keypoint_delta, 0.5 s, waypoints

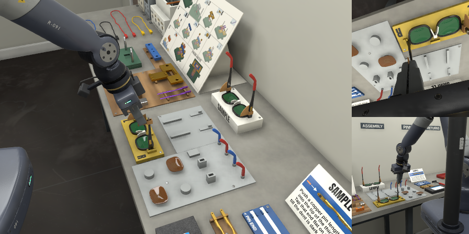R -108 532 660, 29 95 10, -34 0 94, 1. Base. Camera 657, -2 62 78, 100 3 0

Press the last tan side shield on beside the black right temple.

R499516501496500502500500494 B500500500
